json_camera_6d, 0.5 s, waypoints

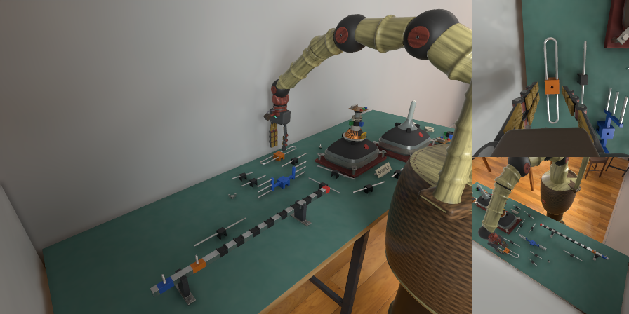R 211 -60 1371, 5 88 47, 65 33 -69, 53. Base. Camera 1432, -5 -88 -47
{"arm": {"position": [0.211, -0.060, 1.371], "rotation": [0.761, -0.336, 0.554, 0.647, 0.332, -0.687], "gripper": 0.053}, "base": [0.000, 0.000, 0.000]}

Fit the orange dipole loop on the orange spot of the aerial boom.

{"arm": {"position": [0.211, -0.059, 1.372], "rotation": [0.761, -0.337, 0.554, 0.647, 0.335, -0.685], "gripper": 0.054}, "base": [0.000, 0.000, 0.000]}
